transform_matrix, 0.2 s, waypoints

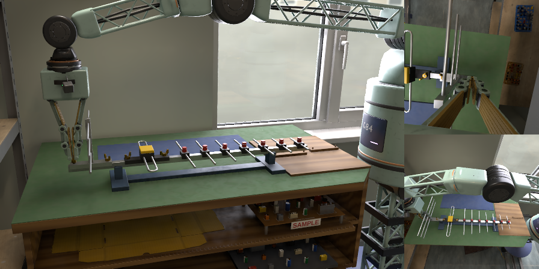R 1142 5 911, 0 0 -100, 100 0 0, 3. Base. Camera 1039 1134 1293, -23 -93 -29, -97 24 0
matrix: -0.002 1.000 0.000 1.142 1.000 0.002 0.001 0.005 0.001 0.000 -1.000 0.911; gripper: 0.003
base: 0.000 0.000 0.000

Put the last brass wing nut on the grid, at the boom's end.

matrix: 0.349 0.937 0.000 1.143 0.937 -0.349 0.001 0.004 0.001 0.000 -1.000 0.910; gripper: 0.000
